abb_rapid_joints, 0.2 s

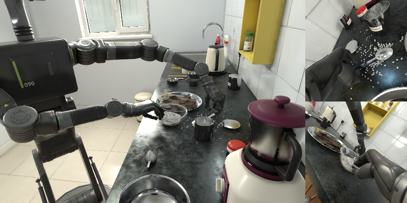R joints 60 -19 -93 66 -150 15 -147, 323 404 960, 11 57 -82, 14 80 58, 0, tips 15 41 124, 21 54 126, 5 57 125, -12 63 121, -27 53 109. L joints 63 80 -82 56 125 -42 -47, 432 670 930, 0 0 -100, -100 8 0, 12, tips 17 -28 106, 18 -66 108, 6 -43 74, -10 -40 66, -21 -39 60. Torso joints 369. Camera 980 -40 1410, -76 50 -42, 57 82 -6
T_ROB_R: MoveAbsJ [59.9,-19.2,-93.5,66.3,-150.3,14.8,-147.2], vmax, fine, tool0;
T_ROB_R: g_MoveTo 0.0;
T_ROB_R: Set_thumb [15.4,41.0,123.8];
T_ROB_R: Set_index [21.1,54.3,125.6];
T_ROB_R: Set_middle [4.7,56.5,124.8];
T_ROB_R: Set_ring [-12.4,62.7,121.2];
T_ROB_R: Set_little [-27.4,52.7,109.2];
T_ROB_L: MoveAbsJ [62.8,80.5,-81.8,55.6,124.5,-42.2,-46.7], vmax, fine, tool0;
T_ROB_L: g_MoveTo 11.9;
T_ROB_L: Set_thumb [17.3,-27.9,106.0];
T_ROB_L: Set_index [17.6,-66.3,107.7];
T_ROB_L: Set_middle [6.2,-43.4,74.5];
T_ROB_L: Set_ring [-9.7,-40.1,66.4];
T_ROB_L: Set_little [-21.4,-39.1,59.9];
Set_torso [369.0];

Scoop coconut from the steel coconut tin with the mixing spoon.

T_ROB_R: MoveAbsJ [59.8,-19.2,-93.4,66.3,-150.5,14.8,-147.2], vmax, fine, tool0;
T_ROB_R: g_MoveTo 0.1;
T_ROB_R: Set_thumb [21.5,65.0,112.8];
T_ROB_R: Set_index [19.3,33.3,115.5];
T_ROB_R: Set_middle [4.1,50.5,121.8];
T_ROB_R: Set_ring [-12.4,59.8,120.3];
T_ROB_R: Set_little [-27.3,52.7,109.3];
T_ROB_L: g_MoveTo 12.2;
T_ROB_L: Set_thumb [17.9,-27.5,106.0];
T_ROB_L: Set_index [17.5,-66.4,107.7];
T_ROB_L: Set_middle [6.1,-43.3,74.5];
T_ROB_L: Set_ring [-9.8,-40.2,66.6];
T_ROB_L: Set_little [-21.0,-39.2,60.3];
